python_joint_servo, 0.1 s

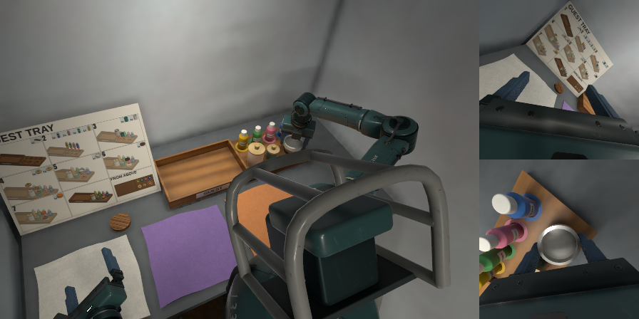R joints 56 108 -73 96 91 -69 63, 279 -638 68, 5 -14 -99, -95 -31 0, 73. L joints 3 22 -15 139 19 -56 42, 460 121 160, 87 -43 -23, -25 -81 53, 110. Torso joints 335. Base. Camera 64 221 903, 30 -60 -74, -85 -52 8
right.servo_j([0.972, 1.878, -1.273, 1.669, 1.582, -1.207, 1.092])
right.gripper.move(0.073)
left.servo_j([0.046, 0.385, -0.258, 2.427, 0.324, -0.978, 0.732])
left.gripper.move(0.110)
torso.move(0.335)
base.move(0.000, 0.000, 0.000)

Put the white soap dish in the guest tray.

right.servo_j([0.967, 1.875, -1.283, 1.668, 1.580, -1.191, 1.095])
right.gripper.move(0.068)
